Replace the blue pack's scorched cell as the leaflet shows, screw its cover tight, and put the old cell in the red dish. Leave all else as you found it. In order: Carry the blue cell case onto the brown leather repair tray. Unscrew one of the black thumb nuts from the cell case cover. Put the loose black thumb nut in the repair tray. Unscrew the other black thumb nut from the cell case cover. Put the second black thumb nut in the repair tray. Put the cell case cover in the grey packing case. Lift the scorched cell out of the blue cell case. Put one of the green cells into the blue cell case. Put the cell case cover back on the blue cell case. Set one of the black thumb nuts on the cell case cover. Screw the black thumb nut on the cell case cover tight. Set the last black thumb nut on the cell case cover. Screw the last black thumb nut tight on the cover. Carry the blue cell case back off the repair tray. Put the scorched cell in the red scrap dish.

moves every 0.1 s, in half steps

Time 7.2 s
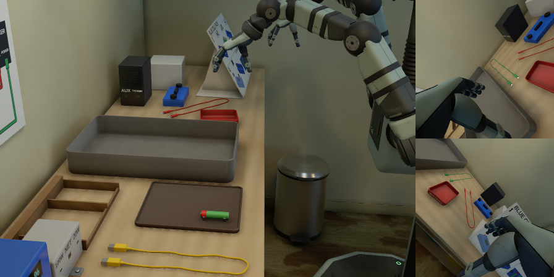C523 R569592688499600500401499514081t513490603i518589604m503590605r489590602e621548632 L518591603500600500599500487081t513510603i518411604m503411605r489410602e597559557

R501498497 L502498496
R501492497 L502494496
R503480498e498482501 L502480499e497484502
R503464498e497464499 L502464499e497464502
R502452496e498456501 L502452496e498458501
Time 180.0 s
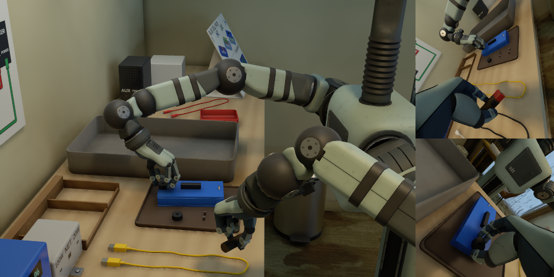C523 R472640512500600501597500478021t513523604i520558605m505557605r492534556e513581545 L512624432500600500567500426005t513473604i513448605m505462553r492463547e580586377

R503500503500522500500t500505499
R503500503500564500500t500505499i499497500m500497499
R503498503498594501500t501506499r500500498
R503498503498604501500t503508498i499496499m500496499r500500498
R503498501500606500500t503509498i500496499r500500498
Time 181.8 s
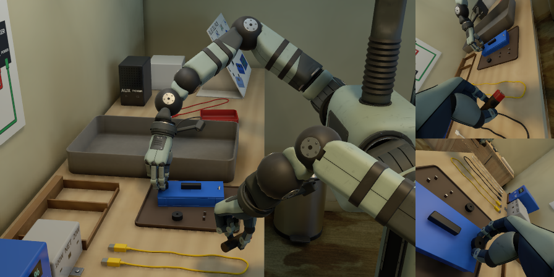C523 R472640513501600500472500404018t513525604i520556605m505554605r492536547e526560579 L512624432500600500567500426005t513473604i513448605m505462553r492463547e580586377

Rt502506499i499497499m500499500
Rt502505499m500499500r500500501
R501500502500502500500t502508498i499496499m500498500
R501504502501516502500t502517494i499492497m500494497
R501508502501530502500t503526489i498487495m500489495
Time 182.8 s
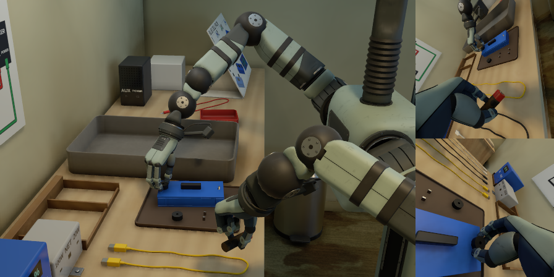C523 R472640513500600500437500422016t512525604i520555605m506552604r492536547e528557578 L512624432500600500567500426005t513473604i513448605m505462553r492463547e580586377

R501512502500538500500
R501512502500538500500
R501512502502538499500
R501512502502538499500
R499510503502538499500
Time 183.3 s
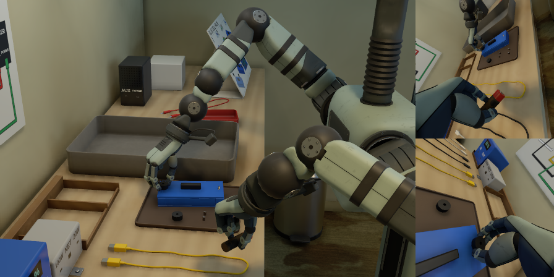C523 R472640513500600500414500448015t511525604i521554605m505552604r492536547e529554573 L512624432500600500567500426005t513473604i513448605m505462553r492463547e580586377

R499510503502538499500
R499512503500538500500
R501512504500538500500
R501510504502540499500t508527489
R501510504502540499500
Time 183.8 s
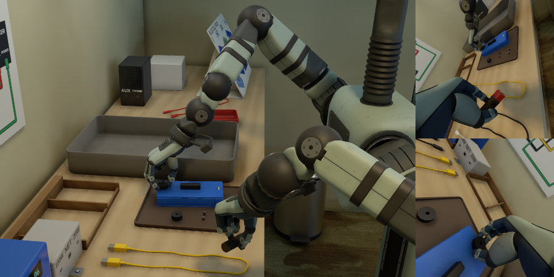C523 R472640513500600500402500481015t510525604i521554605m505552604r492536547e529551563 L512624432500600500567500426005t513473604i513448605m505462553r492463547e580586377

R501512504500538500500
R501510504499538498500
R500510504501538497500
R499512503502538499500
R501512504500538500500
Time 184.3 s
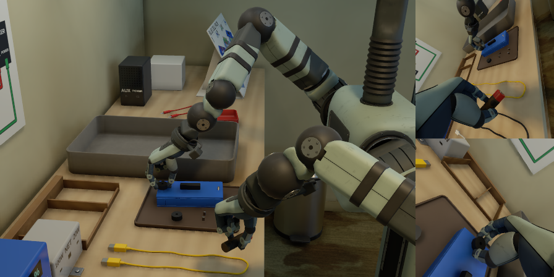C523 R472640513500600500401500516015t510525604i521554604m505553604r492536547e529551552 L512624432500600500567500426005t513473604i513448605m505462553r492463547e579586377

R501512504500540500500t509527488
R501510504502540499500
R501510504502538499500
R501512504500538500500t511527488i497488496
R501512504499540498500
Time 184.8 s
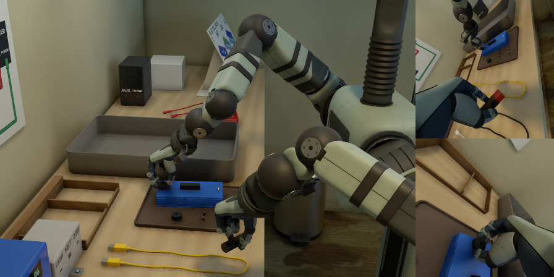C523 R472640513499600500413499549015t509525604i521553604m505553604r492536547e528554541 L512624432500600500567500426005t513473604i513448605m505462553r492463547e579586377

R501510504499538498500
R501510504502530499500
R501510504502520499500
R501500502500500500500
Rt513527488
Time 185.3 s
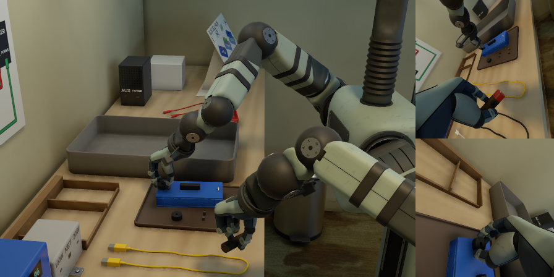C523 R472640512500600500424499565015t510526604i521554605m505554605r492536547e528556536 L512624432500600500567500426005t513473604i513448605m505462553r492463547e579586377

R501502504
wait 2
Ri497485495
Rt509524490i497487495m500491496
Rt504511497i499494499m500496499
R503500501t500499500i501500500m499500500
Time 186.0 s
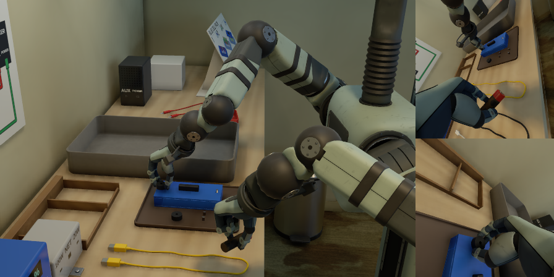C523 R471640513499600500423499564017t512525604i521556605m505554605r492536547e528556536 L512624432500600500567500426005t513473604i513448605m505462553r492463547e580586377

R503492501i500501500m500501500
R503484501
R503472501497500499500t501500500i499501500m500501500
R503462503t501499500i500502500m500502500
R503470503t500494500i500505500m500506500r500499502
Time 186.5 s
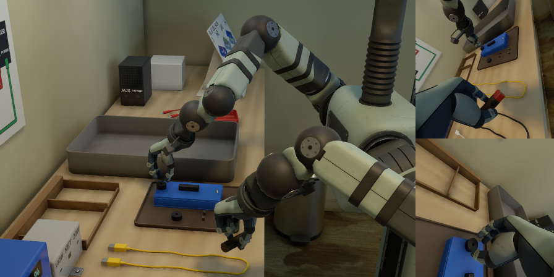C523 R472634513500600499423501564021t512524604i521558605m505556605r492536547e530553537 L512624432500600500567500426005t513473604i513448605m505462553r492463547e580586377

Rt500493500r500498505
R501498502m500504500r500498506
Rm500502500r500499505
Rr500500504
R506490498500490500500t500498500i499502500m500503500
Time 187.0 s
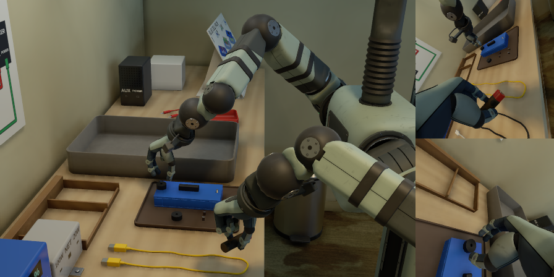C523 R472633512500600499423501564032t512517604i520562605m505561605r492534554e531552537 L512624432500600500567500426005t513473604i513448605m505462553r492463547e580586377

R507480491500476500500
R510480481501456502500
R513488473500436500500
R516494468500424500500
R516498464498416501500
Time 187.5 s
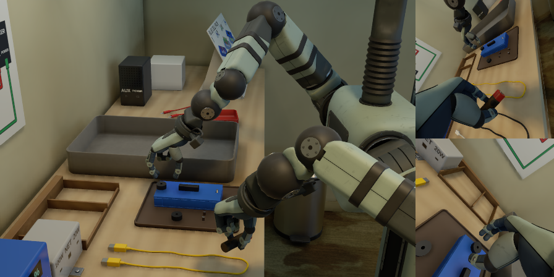C523 R475630505500600501401500514036t512516604i520564605m505564605r492534555e534546547 L512624432500600500567500426005t513473604i513448605m505462553r492463547e580586377

R517500461498412501500
R519500461498412501500e489508566
R519498461498412501500e485518561
R517500461499412498500e483524550
R516504464500418500500
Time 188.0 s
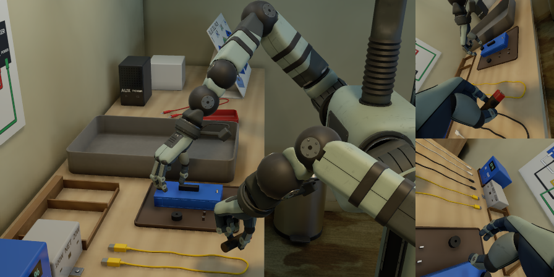C523 R480630494500600500423500436036t512516604i519564605m505564605r492534555e532548563 L512624432500600500567500426005t513473604i513448605m505462553r492463547e580586377

R516510468498426501500
R513524478498444501500
R508538486500464500500
R504530494499482498500
R504512499499494498500
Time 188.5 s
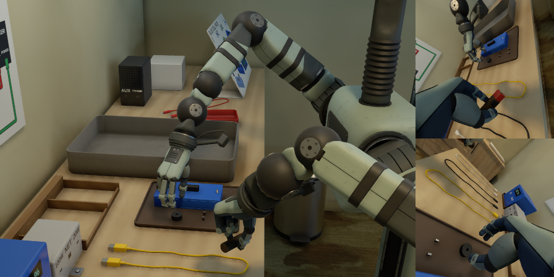C523 R482637489500600500453500412036t512516604i519564605m505564605r492534555e526555565 L511624432500600500567500426005t513473604i513448605m505462553r492463547e580586377

hold
hold
R500514504
R498532505501500502500t500501501i500499500m500499500
R497536503
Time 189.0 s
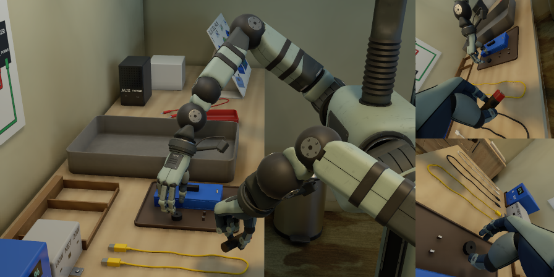C523 R481641489500600500453500412035t512516604i519563605m505564605r492534555e525557564 L512624432500600500567500426005t513473604i513448605m505462553r492463547e580586377

R499532503t501506500i500497500m500497500
R501528504t500502500
R503522503t501504499
Rt501508498i500496499m500496499r500500499
R503502501t500502500i500498500m500498500r500500501
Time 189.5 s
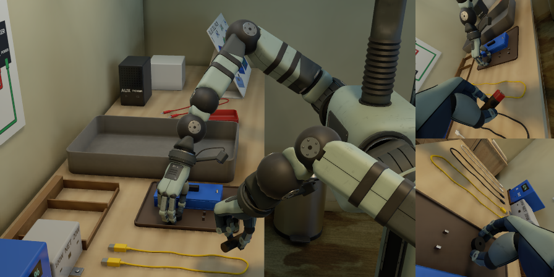C523 R481647489500600500453500412024t513523603i519559605m505559605r492534555e522560563 L512624432500600500567500426005t513473604i513448605m505462553r492463547e580586377

Rt500502500i500496500m500496500
Rt499500501m500496501
R501498502t500499500m500498500
Rt500504499m500499499r500500499
Rt501509498i500496499m500497498r500500497
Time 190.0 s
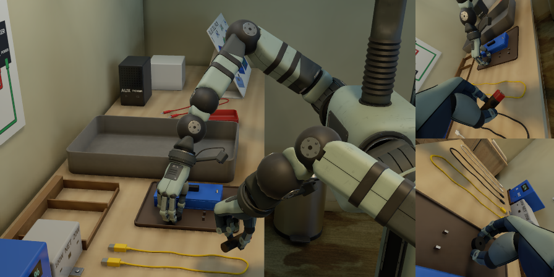C523 R481647489500600500453500412020t513523604i520557605m505556604r492534555e522560563 L512624432500600500567500426005t513473604i513448605m505462553r492463547e580586377

Rt501513496i500494498m500496498
R501492502t501511497m500496499
R501486502t501511497i499493498m500495499r500500498
R503478501r500500498
R503476503r500500498
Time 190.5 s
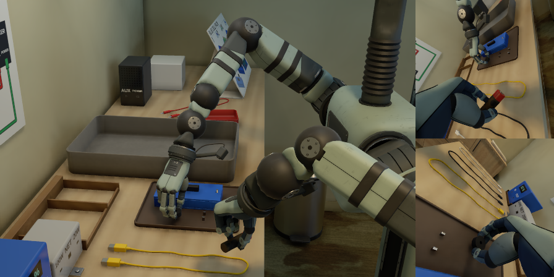C523 R481644489500600500453500412017t513526603i520557605m505555604r492534552e523559563 L512624432500600500567500426005t513473604i513448605m505462553r492463547e580586377

R503484503i499492498r500500498
hold
Rr500500498
hold
R501494502500498500500r500501498
R503470503500496500500
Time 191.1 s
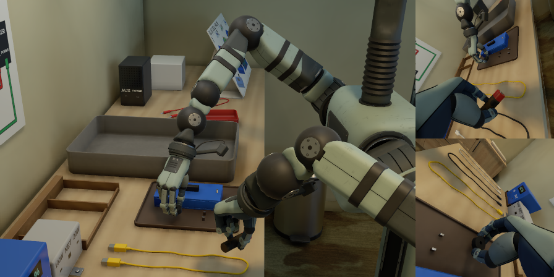C523 R481642489500600500453500412017t513525604i520556605m505554604r492534549e524557564 L512624432500600500567500426005t513473604i513448605m505462553r492463547e580586377

R506446504500492500500
R515442511500472500500
R525452520500448500500r500501499e510494532
R532470528497430499500
R538488533499420498500
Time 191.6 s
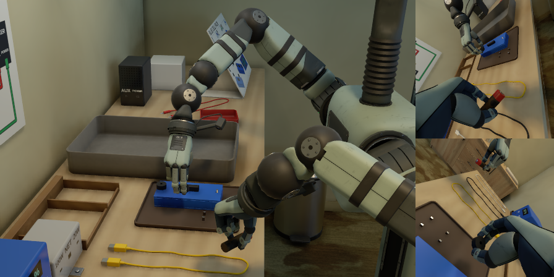C523 R486630493499600500488500401017t513525604i520556605m505554604r492536547e528554570 L512624432500600500567500426005t513473604i513448605m505462553r492463547e580586377

R541496534499414498500
R543498533499410498500
R543500533500410500500
R543500533500410500500
R541500534499412498500
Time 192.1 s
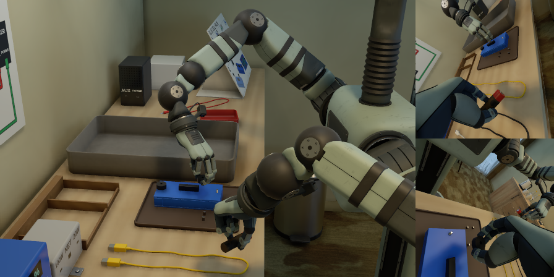C523 R497630502499600500567500425017t513525604i520556605m505554604r492536547e527554565 L512624432500600500567500426005t513473604i513448605m505462553r492463547e580586377

R538498533499418498500
R534498528502430499500
R528500522502444499500
R516500513500468500500
R507500506500490500500
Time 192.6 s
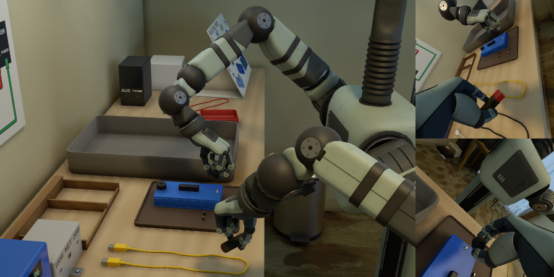C523 R504630508500600500597500475017t513525604i520556605m505554604r492536547e529550555 L512624432500600500567500426005t513473604i513448605m505462553r492463547e580586377

hold
hold
Lt502485495i503515494
R502502499
R502508499
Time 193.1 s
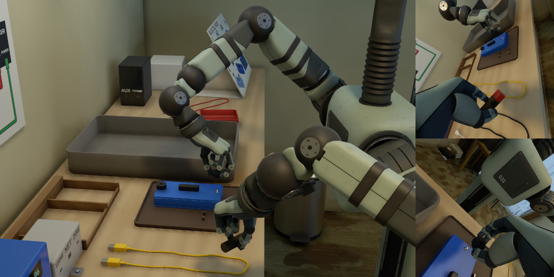C523 R505630508500600500597500475017t513525604i520556605m505554604r492536547e529550554 L512624432500600500567500426005t513473604i514448605m505462553r492463547e580586377

R503510501
R503510501t502511497m500495498
R503510501
R503510501
R503510501
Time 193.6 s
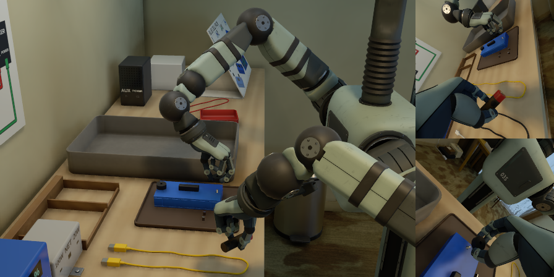C523 R505633508500600500597500475017t513525604i520556605m505554604r492536547e529551553 L512624432500600500567500426005t513473604i514449604m505462553r492463547e580586377

R502510499
R502510499
R503510501
R503510501
R503510501
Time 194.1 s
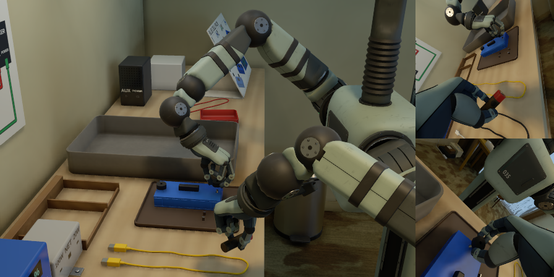C523 R505636508500600500597500475017t513525604i520556605m505554604r492536547e528552552 L512624432500600500567500426005t513473604i514449604m505462553r492463547e580586377

R503510501499502503500
R503510501
R503504503500500500500
R503502503
hold
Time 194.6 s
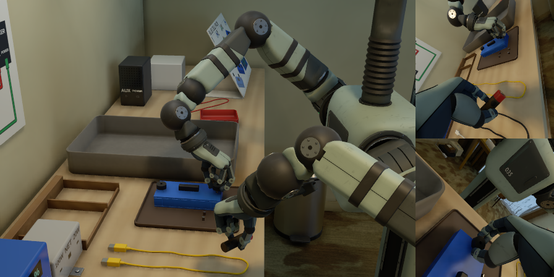C523 R505639508500600500597500475017t513525604i520556605m505554604r492536547e527553552 L512624432500600500567500426005t513473604i514449604m505462553r492463547e580586377

R501500504
hold
R499500503
R498500501
R501500497
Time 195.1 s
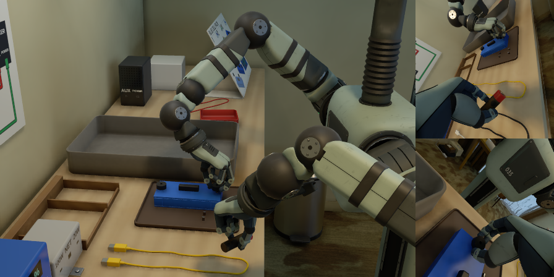C523 R505639508500600500597500475017t513525604i520556605m505554604r492536547e527553551 L512624432500600500567500426005t513473604i514449604m505462553r492463547e580586377

R504500499 Lt503484495i501514495
R504500500
R505500502
hold
R504500505
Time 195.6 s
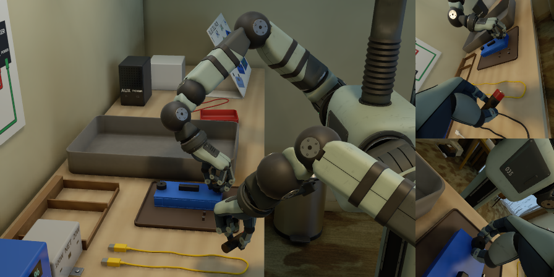C523 R505639507500600500597500475017t513525604i520556605m505554604r492536547e527553551 L512624432500600500567500426005t514473604i513448605m505462553r492463547e580586377

R501502504
R499502503
hold
R501502502
R503502501
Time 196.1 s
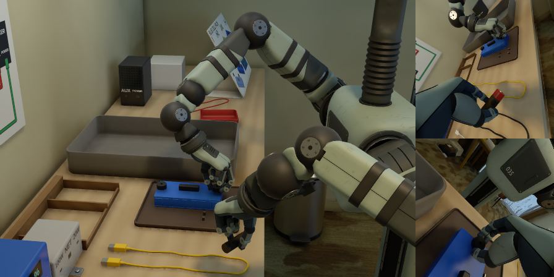C523 R505640508500600500597500475017t513525604i520556605m505554604r492536547e527553551 L512624432500600500567500426005t514473604i513448605m505462553r492463547e580586377

R503502501
hold
hold
R503498501
hold
hold
Lt500485495
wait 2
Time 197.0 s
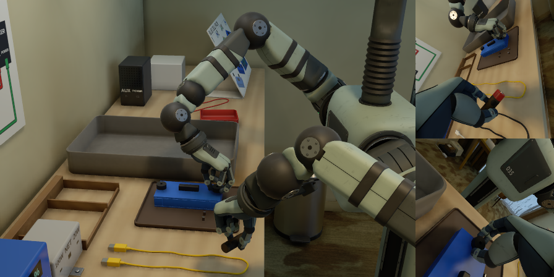C523 R505640508500600500597500475017t513525604i520556605m505554604r492536547e527553551 L512624432500600500567500426005t513473604i513448605m505462553r492463547e580586377

R503504501500542500500
R503506501501586502500
R504504505500600500500
R504504505500602500500
R505506502500602500500
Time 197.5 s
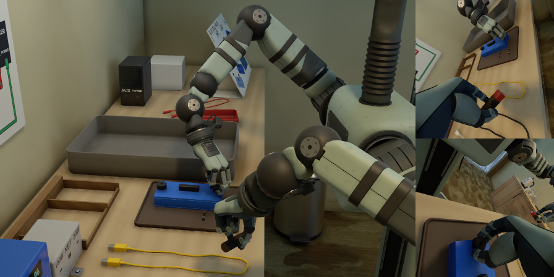C523 R505640508499600501549501413017t512525604i520555604m505554604r492536547e530552570 L512624432500600500567500426005t513473604i513448605m505462553r492463547e580586377

R504504500500602500500
R504504500500602500500t503513496i499495499m500497499
R506506500500602500500
R506506500500602500500e525476499
R504506499502602499500
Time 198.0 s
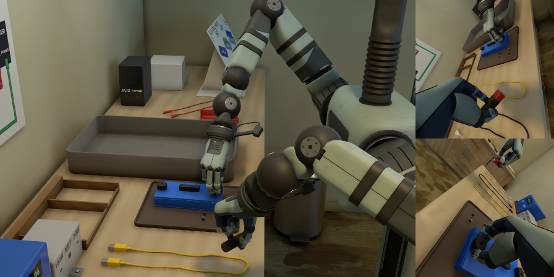C523 R505640508500600500456500410017t511524604i520555605m506554604r492536547e539546579 L512624432500600500567500426005t513473604i513448605m505462553r492463547e580586377

R504506499502598499500
R504506499500594500500t505513497e509472424
R504506499500592500500e496488418
R502504499501592502500e496492401
R502504499503592501500
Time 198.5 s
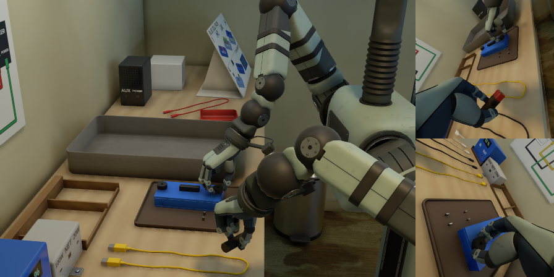C523 R506640508501600500403501477017t512524604i520555605m506554604r492536547e542539558 L512624432500600500567500426005t513473604i513448605m505462553r492463547e580586377

R501504497500598500500
R501504497501602502500
R500504500503604501500e491530409
R500504500500582500500t502507499i499497500m500498500
R501504502500544500500t499500500i500499500m500499500e484520470
